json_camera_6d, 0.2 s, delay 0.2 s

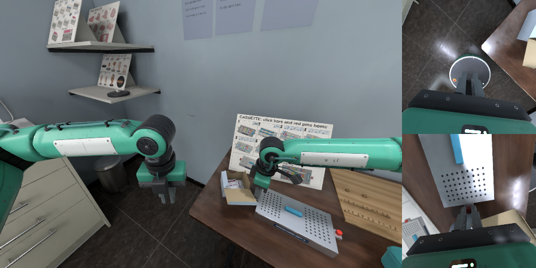R 227 232 535, 0 87 50, -53 43 -74, 12. L -93 183 384, 1 86 50, 100 -1 1, 13. Base. Camera 1302, 0 -86 -50
{"right": {"position": [0.227, 0.232, 0.535], "rotation": [0.851, 0.262, -0.456, -0.526, 0.428, -0.735], "gripper": 0.012}, "left": {"position": [-0.093, 0.183, 0.384], "rotation": [-0.013, -0.503, 0.864, 1.000, -0.013, 0.008], "gripper": 0.013}, "base": [0.000, 0.000, 0.000]}

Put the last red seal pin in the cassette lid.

{"right": {"position": [0.227, 0.240, 0.539], "rotation": [0.851, 0.262, -0.455, -0.525, 0.428, -0.735], "gripper": 0.000}, "left": {"position": [-0.093, 0.183, 0.384], "rotation": [-0.013, -0.503, 0.864, 1.000, -0.012, 0.008], "gripper": 0.013}, "base": [0.000, 0.000, 0.000]}
